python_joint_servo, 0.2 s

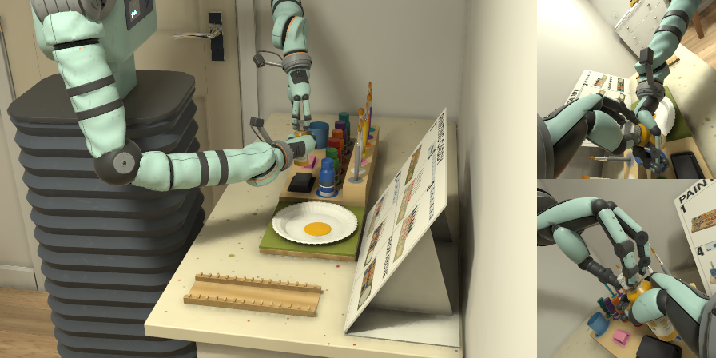R joints 10 13 -34 81 115 -33 -1, 398 43 157, -17 97 -16, 99 17 0, 0, tips 11 44 99, 18 40 102, 4 30 99. L joints 68 42 -85 105 70 -41 27, 403 0 204, 4 -3 -100, -33 94 -4, 13, tips 13 -24 104, 25 -46 104, 5 -55 106. Torso joints 388. Base. Camera 544 -1446 780, -13 89 -44, 99 13 -3
right.servo_j([0.182, 0.235, -0.585, 1.422, 2.002, -0.584, -0.014])
right.gripper.move(0.000)
right.move_thumb(0.011, 0.044, 0.099)
right.move_index(0.018, 0.040, 0.102)
right.move_middle(0.004, 0.030, 0.099)
left.servo_j([1.188, 0.733, -1.492, 1.841, 1.224, -0.714, 0.465])
left.gripper.move(0.013)
left.move_thumb(0.013, -0.024, 0.104)
left.move_index(0.025, -0.046, 0.104)
left.move_middle(0.005, -0.055, 0.106)
torso.move(0.388)
base.move(0.000, 0.000, 0.000)

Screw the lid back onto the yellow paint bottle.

right.servo_j([0.179, 0.232, -0.581, 1.421, 2.008, -0.594, -0.024])
right.move_thumb(0.017, 0.067, 0.083)
right.move_index(0.016, 0.022, 0.092)
right.move_middle(0.004, 0.027, 0.097)
left.servo_j([1.194, 0.733, -1.496, 1.836, 1.240, -0.708, 0.447])
left.gripper.move(0.000)
left.move_thumb(0.012, -0.061, 0.083)
left.move_index(0.016, -0.031, 0.097)
left.move_middle(0.004, -0.032, 0.093)
